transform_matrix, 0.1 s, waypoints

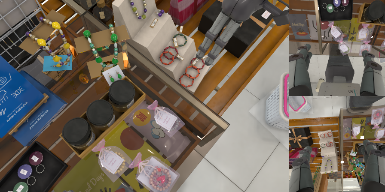R 470 -467 293, 0 0 -100, 0 100 0, 126, tips 0 -75 146, 12 74 147, -12 74 147. L 487 53 241, 0 0 -100, 0 -100 0, 126, tips 0 75 145, 12 -74 147, -12 -74 147. Camera 396 -119 742, 23 -27 -94, -74 -67 1
right matrix: -1.000 0.001 -0.002 0.470 0.001 1.000 0.003 -0.467 0.002 0.003 -1.000 0.293; gripper: 0.126; thumb: 0.000 -0.075 0.146; index: 0.012 0.074 0.147; middle: -0.012 0.074 0.147
left matrix: 1.000 0.001 -0.002 0.487 0.001 -1.000 0.001 0.053 -0.002 -0.001 -1.000 0.241; gripper: 0.126; thumb: 0.000 0.075 0.145; index: 0.012 -0.074 0.147; middle: -0.012 -0.074 0.147

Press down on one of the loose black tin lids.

right matrix: -1.000 0.001 -0.001 0.474 0.001 1.000 0.002 -0.462 0.001 0.002 -1.000 0.289; gripper: 0.124; thumb: 0.000 -0.069 0.146; index: 0.012 0.068 0.147; middle: -0.012 0.068 0.147
left matrix: 1.000 0.000 -0.001 0.487 0.000 -1.000 0.001 0.053 -0.001 -0.001 -1.000 0.242
